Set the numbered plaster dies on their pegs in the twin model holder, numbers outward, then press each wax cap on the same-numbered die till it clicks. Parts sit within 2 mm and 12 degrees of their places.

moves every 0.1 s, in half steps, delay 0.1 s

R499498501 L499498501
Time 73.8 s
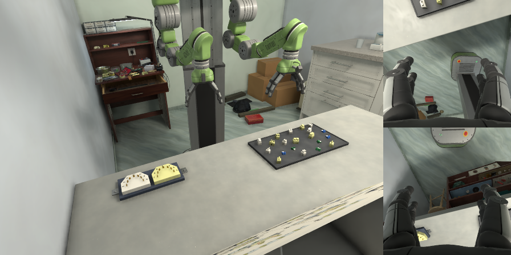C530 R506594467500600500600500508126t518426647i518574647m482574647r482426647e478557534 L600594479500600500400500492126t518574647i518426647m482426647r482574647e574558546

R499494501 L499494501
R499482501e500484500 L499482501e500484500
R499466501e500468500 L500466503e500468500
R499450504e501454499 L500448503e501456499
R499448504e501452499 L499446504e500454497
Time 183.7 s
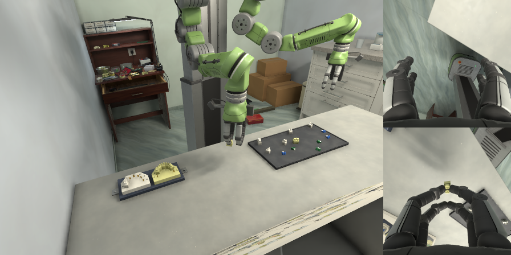C530 R526601396501600501542499591003t518491646i518511646m482506644r482494644e505547469 L666595502500600500434500425126t518574647i518426647m482426647r482574647e597549533

R366506452499548501500
R367506454500546503500
R372508455500544503500
R389512463500538503500
R410516470499530501500
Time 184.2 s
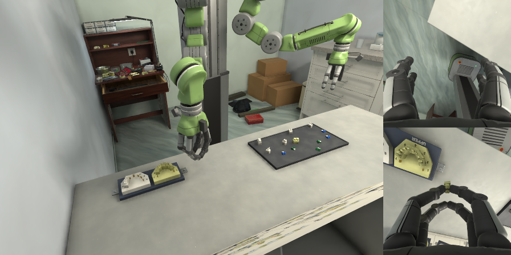C530 R493603383501600501575499566003t518491646i518511646m482506644r482494644e499547459 L666595502500600500434500425126t518574647i518426647m482426647r482574647e597549533

R442518480499518501500
R469518489499508501500
R487512499
hold
hold
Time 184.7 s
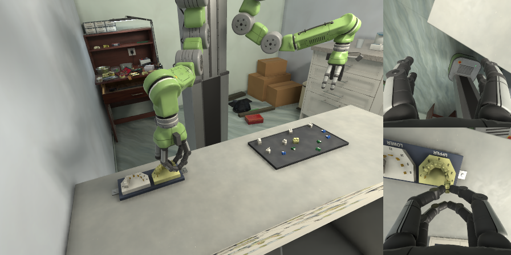C530 R479607378501600501584499555003t518491646i518511646m482506644r482494644e495548453 L665595501500600500434500425126t518574647i518426647m482426647r482574647e597549533

hold
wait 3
R500500503
hold
hold
R500498503
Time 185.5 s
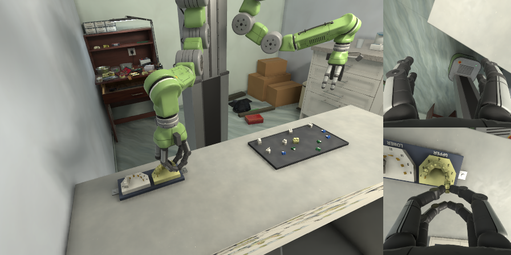C530 R479607378500600501584499555003t518491646i518511646m482506644r482494644e495548453 L666595501500600500434500425126t518574647i518426647m482426647r482574647e597549533

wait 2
R500500503499500501500
R502502504497498503500
R502508504
R502512504497500500500
R499514504
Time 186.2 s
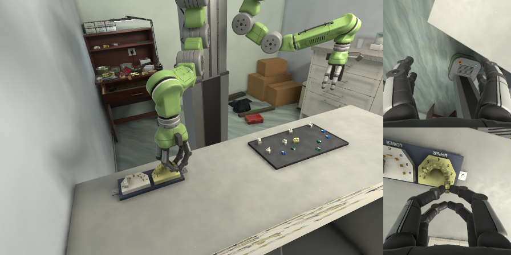C530 R479609378499600500583501555003t518491646i518511646m482506644r482494644e495549454 L666595501500600500434500425126t518574647i518426647m482426647r482574647e597549533

R497512506
R496510504
R499510504
R500510503
R501508501
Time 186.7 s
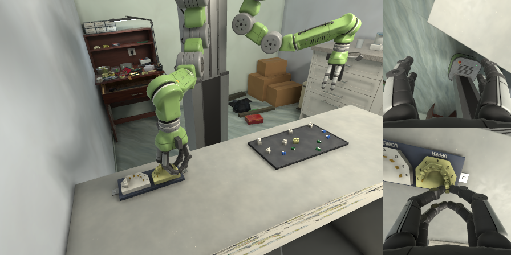C530 R479612379499600499584501555003t518491646i518511646m482506644r482494644e495550455 L666595501500600500434500425126t518574647i518426647m482426647r482574647e597549533

R499506501
R499502501
hold
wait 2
Rt500505498i500492497m500495498r500505498
Rt500501500i500499500m500499500r500501500
